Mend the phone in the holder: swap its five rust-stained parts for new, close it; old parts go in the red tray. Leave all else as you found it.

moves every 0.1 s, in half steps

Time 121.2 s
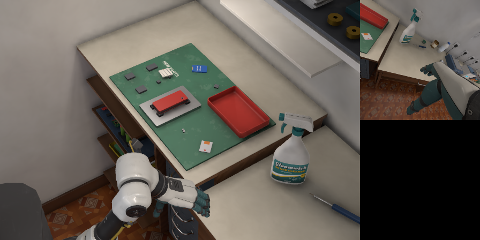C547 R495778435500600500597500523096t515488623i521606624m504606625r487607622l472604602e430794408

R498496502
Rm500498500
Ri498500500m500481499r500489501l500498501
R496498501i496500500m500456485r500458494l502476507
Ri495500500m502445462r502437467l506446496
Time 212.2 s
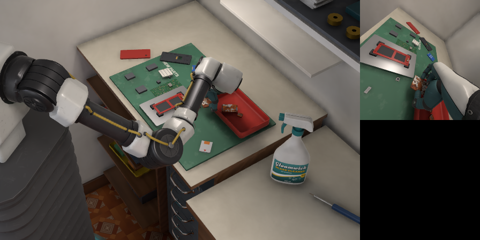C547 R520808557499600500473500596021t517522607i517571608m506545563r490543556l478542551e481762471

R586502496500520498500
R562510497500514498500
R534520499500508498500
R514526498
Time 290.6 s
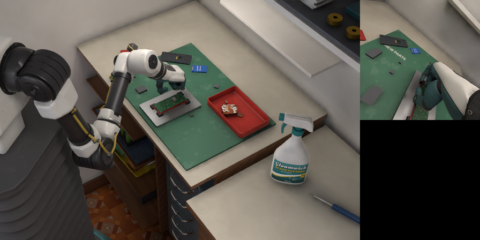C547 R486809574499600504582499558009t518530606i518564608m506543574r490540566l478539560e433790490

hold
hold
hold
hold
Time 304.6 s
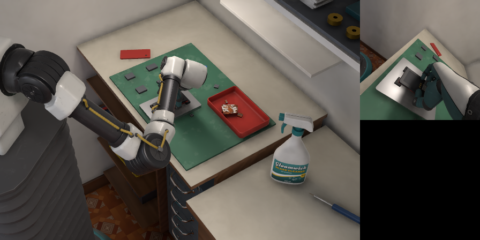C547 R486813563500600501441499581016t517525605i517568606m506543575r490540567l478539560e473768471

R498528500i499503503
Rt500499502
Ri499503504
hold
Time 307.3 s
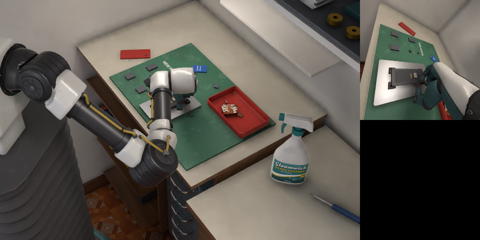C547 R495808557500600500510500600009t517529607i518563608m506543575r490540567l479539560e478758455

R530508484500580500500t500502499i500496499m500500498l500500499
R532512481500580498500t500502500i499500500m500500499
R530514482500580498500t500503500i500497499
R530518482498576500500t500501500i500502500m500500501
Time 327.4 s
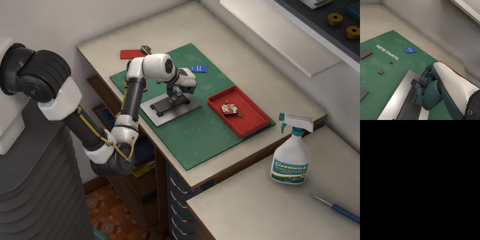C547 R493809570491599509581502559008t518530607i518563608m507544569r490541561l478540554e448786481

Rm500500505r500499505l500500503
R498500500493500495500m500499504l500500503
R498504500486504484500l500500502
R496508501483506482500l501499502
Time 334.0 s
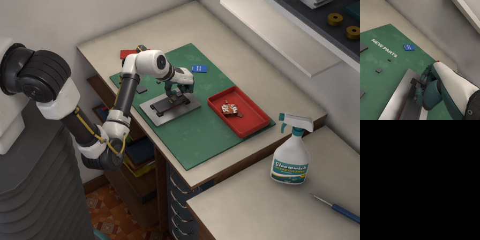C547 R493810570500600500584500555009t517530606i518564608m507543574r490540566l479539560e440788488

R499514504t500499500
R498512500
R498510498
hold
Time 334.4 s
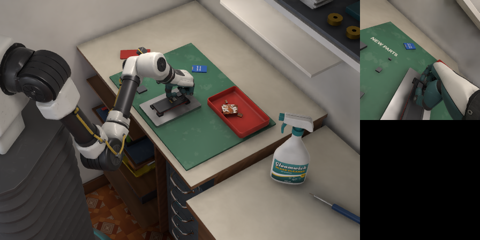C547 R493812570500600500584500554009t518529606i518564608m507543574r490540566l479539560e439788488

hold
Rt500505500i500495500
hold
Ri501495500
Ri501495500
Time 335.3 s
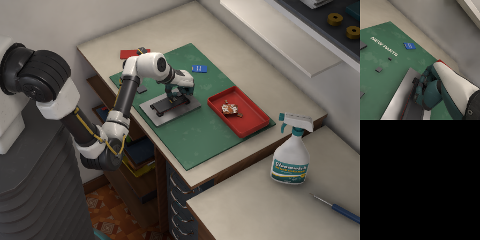C547 R493813570500600500584500554004t518532606i518559608m507543573r490540565l479539558e439788488

Rt500504498i501495497m500500497r500500497
Ri501495498m500500497r500500497l501501497
Rt500502499i501496499m500500497
Rm500500497r500501497
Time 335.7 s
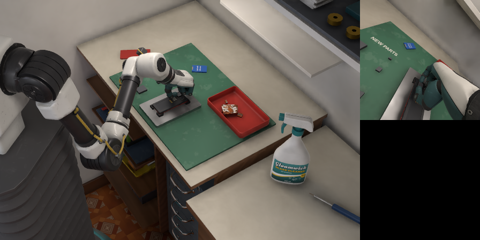C547 R493813570500600500584500554003t518533606i518560608m507543569r491540561l479540555e439788488

Rl499501499
Rt499503499i500496498m500501498r499501498
R496500501i500495497m500501498l500501499
Rt500504498m500501498r499501498l500501498
R494500499i501494497m500501498r500501498
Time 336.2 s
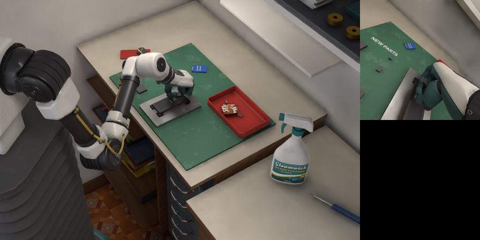C547 R493813570500600500584500554004t518533606i518560608m507544565r490541559l478541553e439789488

Rm500500498r500501498l500500498
Rm500500498r500501498l500500499
R496498499
hold
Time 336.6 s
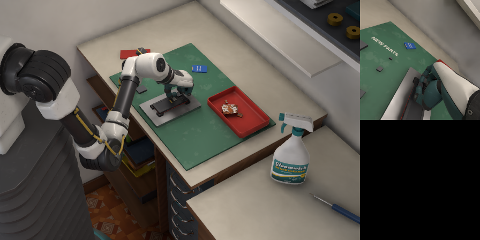C547 R493813570500600500584500554004t518533606i518560608m507545563r490542556l478541551e439789488

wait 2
R498498500500498500500
R498498500500496500500
R496498499500492500500
R496498499500492500500t500503499i501495498
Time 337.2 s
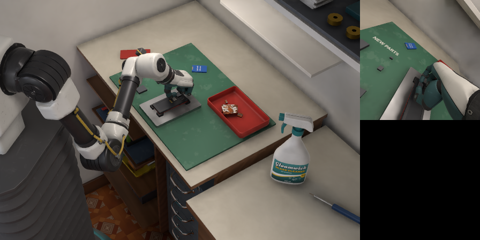C547 R493813570500600500582500557004t518533606i518560608m507545563r490543556l478542551e439789487

Rt500503498i501494497
hold
hold
Rt500502499i501497498
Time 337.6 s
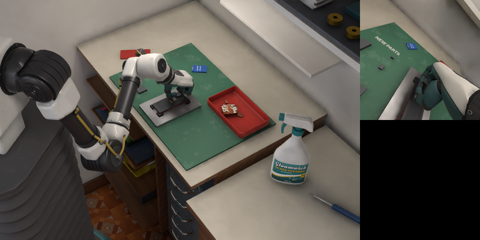C547 R493813570500600500581500558004t518533606i518560608m507545563r490543556l478542551e440788487

Rt500500501i500499500
Rt500498500i500502500
Rt500496500i500503500
hold
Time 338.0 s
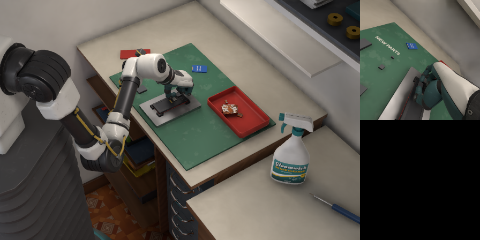C547 R492813570500600500581501558007t519531606i518562608m507545563r490543556l478542551e440788487

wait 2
Ri499501500
R498496500
R498492500
R498484500t499498501
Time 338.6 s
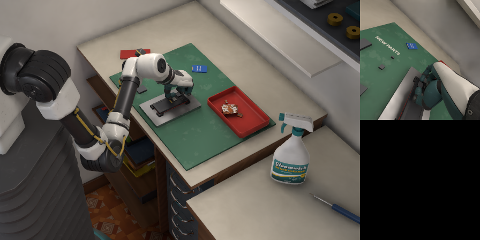C547 R492812570500600500581501558009t519530606i518563608m507545563r490543556l478542551e440788487

R500476500t499500501m500500501r500500501l500500501
R498476500t499501500m500499505r500500503
R498484500m500498507r500499503l501498505
Rm500499507r500498507l501499503
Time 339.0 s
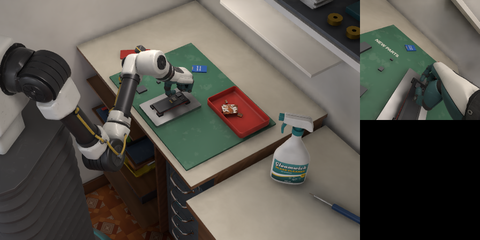C547 R492809570500600500581500558008t518530606i518564608m507543569r490542559l478540554e441788487

Rm499500506
Rr500500504l501498503
R501496504500498500500t499494501i499506500r500500502l501498503
R509492521500488500500t499489502i499510500m500500502r500500502
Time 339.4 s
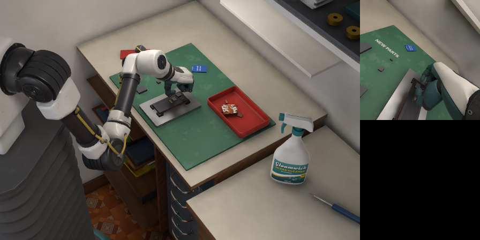C547 R493809570500600500581501559012t517527607i517567608m506543573r490541565l479538558e441788487

R518490542500474498500m500500501l500500502
R530488568500456498500t499495499
R539492589500444500500
R547496600502438500500l500501501
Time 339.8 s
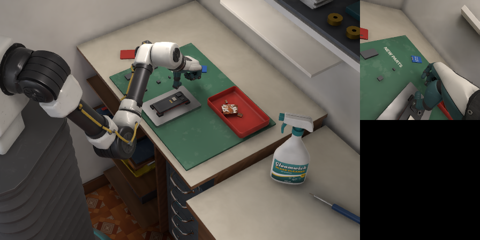C547 R499808584500600499560501580023t516520606i517574608m506543574r490541566l479538559e448784495

R547504600502436500500
R544510597502438500500
R541516591502442500500
R533520578502452500500
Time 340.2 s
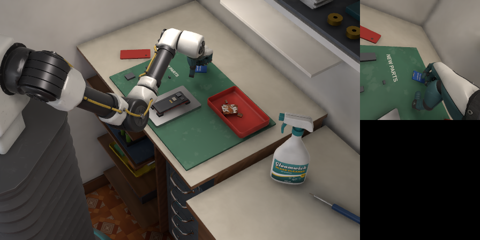C547 R508811602500600499524501597023t516520606i517574608m506543574r490541566l478539560e456774512

R525518559502462500500
R516514542502472500500
R512508529502480498500
R504504516
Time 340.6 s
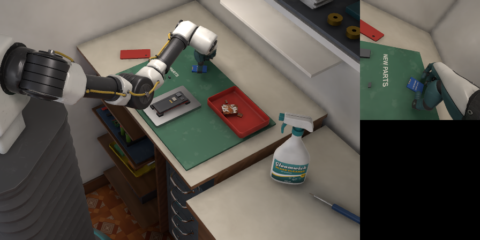C547 R512814610500600500507500600023t516520606i517574608m506543574r490541566l478539560e460764525

hold
R496498499500500500500
hold
R498496498
hold
R498500498
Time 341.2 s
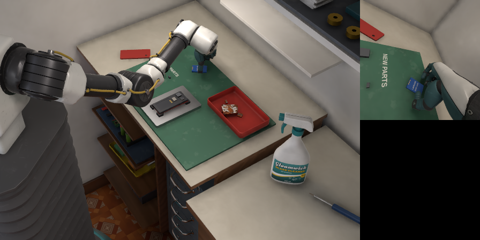C547 R512814611500600500506500600023t516520606i517574608m506543574r490541566l478539560e460762526

R495510497
R495518495
R495518497
R496514499
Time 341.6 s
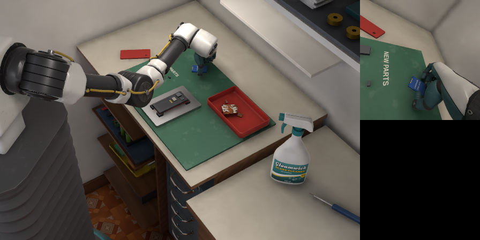C547 R511818610500600500506500600023t516520606i517574608m506543574r490541566l478539560e459763526

R496508499
R498504498
R498500498
hold
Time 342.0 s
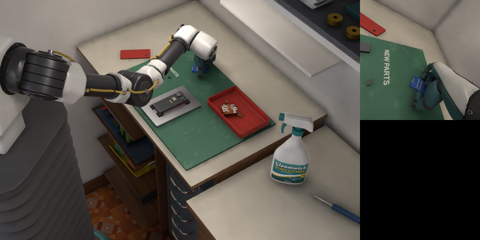C547 R511819610500600500506500600023t516520606i517574608m506543574r490541566l478539560e459762527

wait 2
Ri500500499
R495496497
hold
R497494496
hold
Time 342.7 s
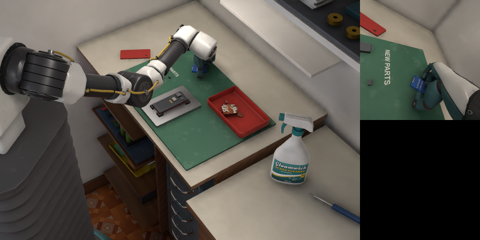C547 R511819610500600500506500600023t516520606i517574607m506543574r490541566l478539560e459763526

hold
hold
Rt501504500i501496500
hold
Rt501504500i500496500
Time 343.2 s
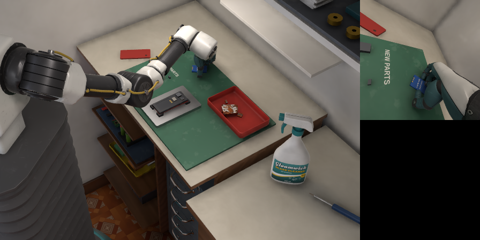C547 R511819610500600500506500600018t517523606i517570607m506543574r490541566l478539560e459763526

Rt500503500i500496500
Ri500496501
Rt500499500i500499500
Rt500501499i500498499m500500498r500500499l500500498
Rt500503499i500497498m500500497r500500497l501500497
Rt500503499i500498499m500500497
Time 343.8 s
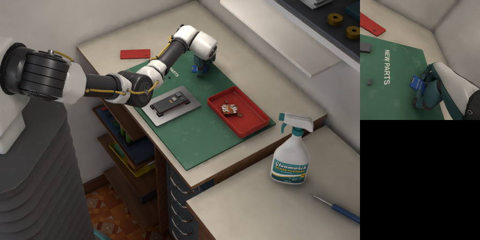C547 R511819610500600500506500600017t517524606i517569607m506543572r490541565l479539558e459763526

R496492499t501505499i501495499m500500497r500500497l501500497
R496488499i501494498m500500497r500500497
R498482498t500506498i501493498m500500497l500500498
R498478498t500507498m500500497r500500497l500500498
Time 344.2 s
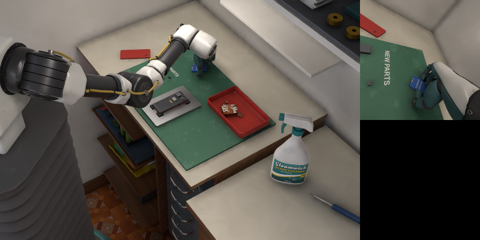C547 R511818610500600500506500600017t517524607i517568608m506543569r490540561l479539555e459763526

R498474498
R496474499m500500497r500501497l500501498
hold
Rm500500497r500501498l500501498
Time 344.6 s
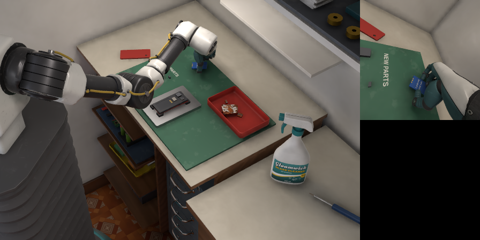C547 R511815610500600500506500600016t517524607i517568608m506543566r490541558l479540553e460763525

R498496498
Rm500501498r500501499l500501499
hold
hold
R496492474500516500500m500501500r499501499l500501499
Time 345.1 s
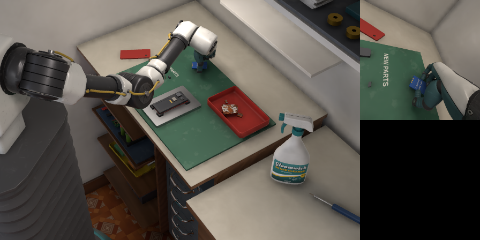C547 R511814610500600500507500600017t517524607i517568608m506544563r490542557l478541551e460763525

R495488448500534500500
R492486418500556500500
R490482402500570500500
R491482392500578500500
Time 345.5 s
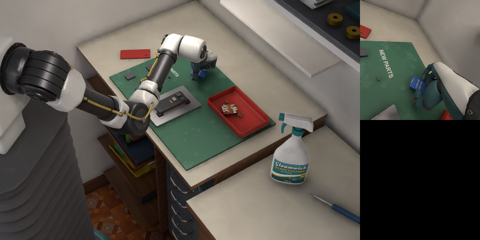C547 R510812594500600500543500590017t517524607i517568608m506545563r490543556l478542551e457775510

R491482392500580500500
R491482392500580500500
R493484392500578500500
R493488390498580500500
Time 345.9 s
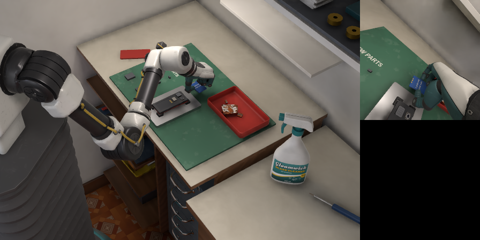C547 R509809574500600501582499557017t517524607i517568608m506545563r490543556l478542551e453782492

R493494392498580500500
R493504392498580500500
R493512394498578500500
R493522408498568500500
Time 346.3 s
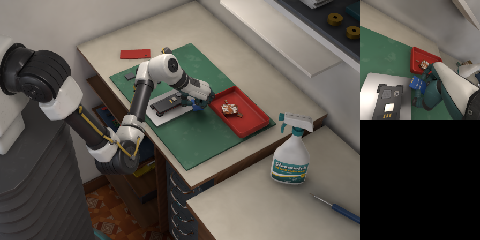C547 R508811554500600501600500509017t517524607i517568608m506545563r490543556l478542551e451784481

R494528426498554500500
R496530446498540500500
R497526462498528500500
R497520478498518500500
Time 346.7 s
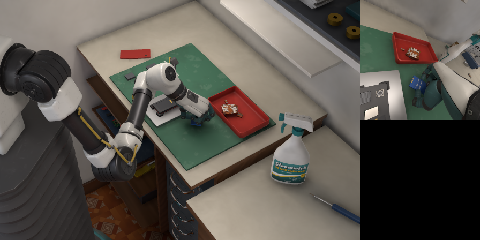C547 R508816544500600501599500484017t517524607i517568608m506545563r490543556l478542551e449785476

R496516488498510500500
R497512494498506500500
R497510496
hold
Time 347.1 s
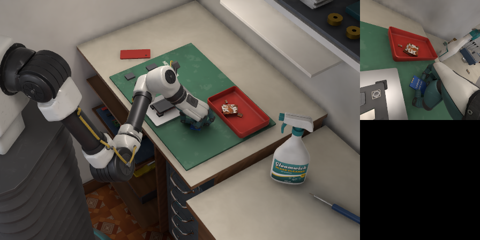C547 R507819542500600500598500480017t517524607i517568608m506545563r490543556l478542551e448785476

R498500500
hold
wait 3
R501498504
hold
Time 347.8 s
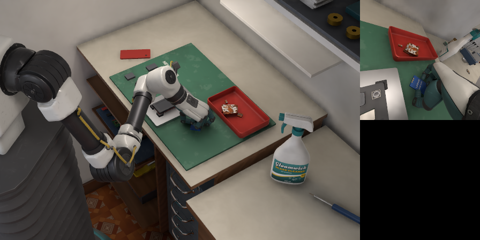C547 R508819542500600500598500480017t517524607i517568608m506545563r490543556l478542551e448786476

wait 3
Rt500505498i501495498
Rt500502499i500498499
Rt500499500i500501500
Rt500496500i500503500
Rt499494501i499505500
Rt499496500i499505500m500499502r500499502l500499501
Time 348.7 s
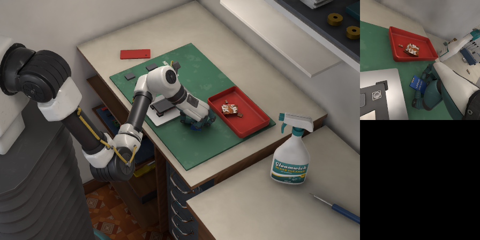C547 R508819543500600500598500480021t517522607i517570608m506545563r490543556l478542551e448786476

Rm500499506r500499504l500499503
Rt500501499i500501500l500499504
Rm500500506r500499506l501498506
R498494500m500500506
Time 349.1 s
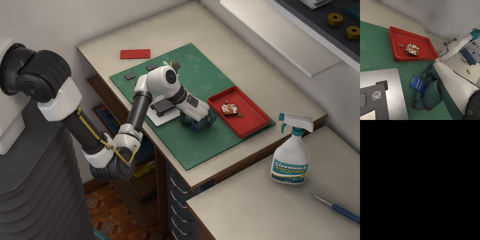C547 R508819543500600500598500480024t516519607i516574608m506544568r490542560l478541554e448786476

R498490500r500501503l501500502
R498484500r500500502l500500502
R500478502500498500500m500500501r500500502
R513468508500484500500l501499502
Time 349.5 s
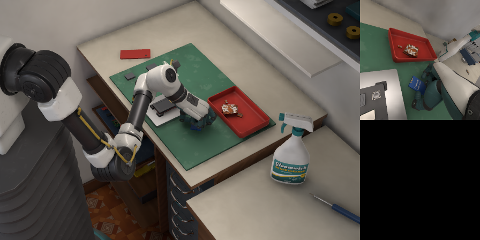C547 R508818543500600500598500480024t516520606i516574608m506544574r490541564l478540558e449785476

R530460514500466500500r500499501
R549460517500446500500r500499501
R560462522500430500500
R562474522500422500500
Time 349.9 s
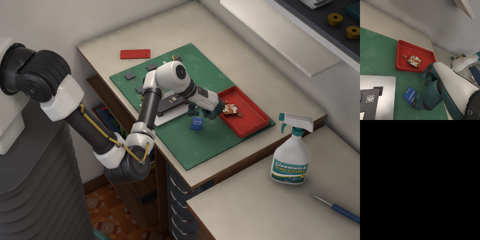C547 R514811545500600499600500505024t516520606i516574608m506544574r490540566l479539560e461777469

R556484522502418500500
R547494520502416500500
R541496518502416500500
R534498515500416500500
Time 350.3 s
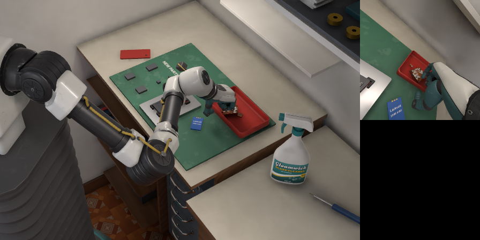C547 R525809549500600499583500556024t516520606i516574608m506544574r490540566l479539560e477761459

R528498512500418500500
R521498509502420500500
R515496506502426500500
R507496503502428500500
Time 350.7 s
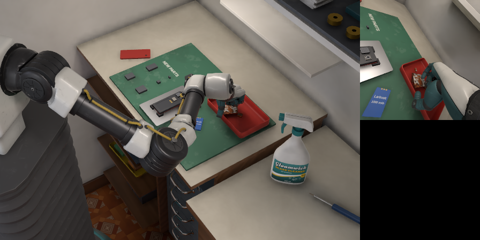C547 R531809551500600499538500593024t516520606i516574608m506544574r490540566l479539560e484750458

R500496500500426500500
R492496499500424500500
R484496498500420502500
R475496495502416502500
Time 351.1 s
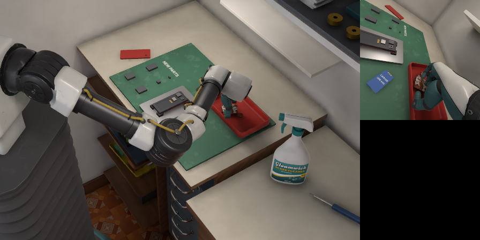C547 R530809551500600499489501599024t516520606i516574608m506544574r490540566l479539560e487748465

R467496493502414502500
R460498489500414500500
R454500486500414500500
R447504483500416498500
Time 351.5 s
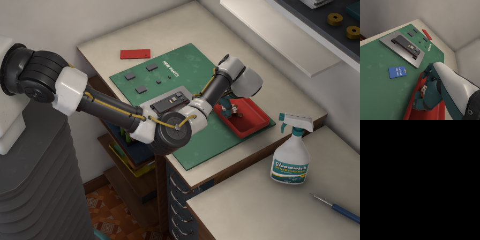C547 R524809549500600501438499578024t516520606i516574608m506544574r490540566l479539560e486753476

R440512478500416498500
R438516478498424500500
R443518480498436500500
R451514483498448500500
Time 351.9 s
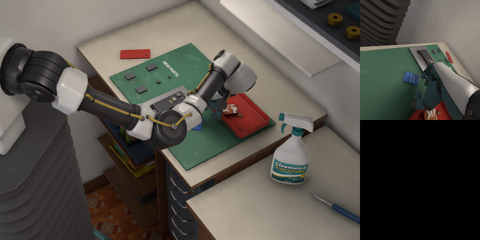C547 R513812546500600501408499539024t516520606i516574608m506544574r490540566l479539560e483758482

R462510485500462500500
R472504490500474500500
hold
R493498497
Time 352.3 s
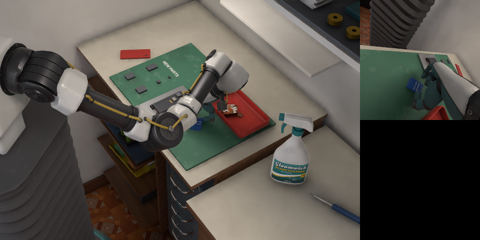C547 R508814544500600501402500520024t516520606i516574608m506544574r490540566l479539560e481760483

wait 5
R498496498
hold
hold
hold
R496506499
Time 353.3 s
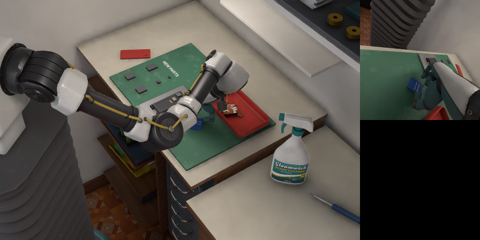C547 R508814543500600501402500520024t516520606i516574608m506544574r490540566l479539560e481760483

R496516501500498500500
R498522500
R498516500
R498512500
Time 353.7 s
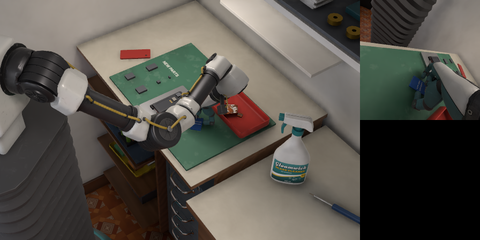C547 R508818544499600500402499519024t516520606i516574608m506544574r490540566l479539560e479762485

R498508500500500498500
hold
hold
hold
Rt501504500i501495500
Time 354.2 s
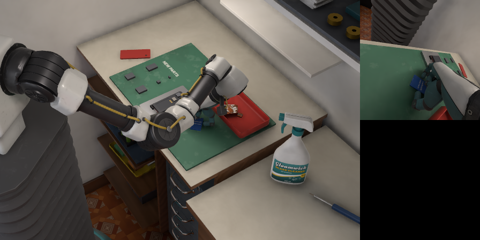C547 R508819544500600500402500519024t516520606i516574608m506544574r490540566l479539560e479762485

hold
Rt500505500i500495500
Rt500503500i500495500
Rt500498500i500499500
Rt500500499i501497499r500500499l500500499
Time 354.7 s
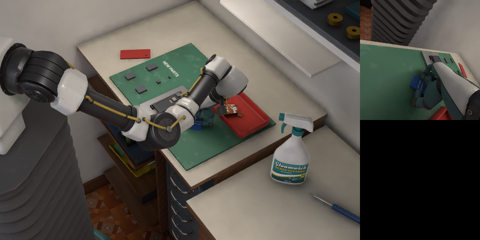C547 R508819544500600500402500519017t517523607i517569608m506544574r490540566l479539560e479762485

R498496498t500502499i501497498m500500497r500500497l500500498
R498494498l500500497
R498490498t500504499i500496499m500500497r500500497
R498486500t500504499i500494499m500500497r500500497l501501497
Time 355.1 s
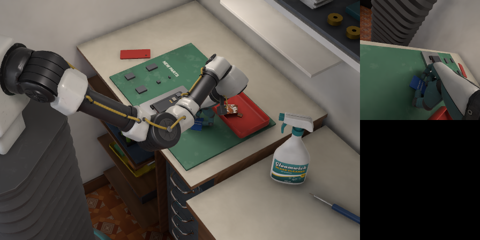C547 R508819543500600500402500519017t517524607i517568608m506544571r490540563l479539557e479762485

R496480501t500505498m500500497r500500497
R496474501t500506498i501492497m500500497r500500497l501501498
R498472498t500507498m500500497r500501497l500500498
R498480498
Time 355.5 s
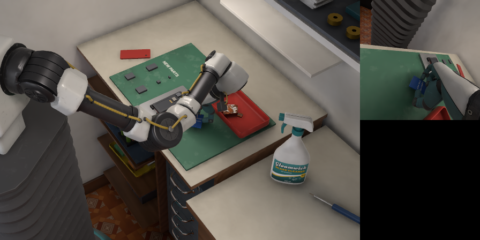C547 R508815543500600500402500519017t517524607i517568608m506544567r490540559l479540554e480761484

Rm500500497r500501498l500500498
hold
hold
R480488513496516501500m500501498r500501498l500501499
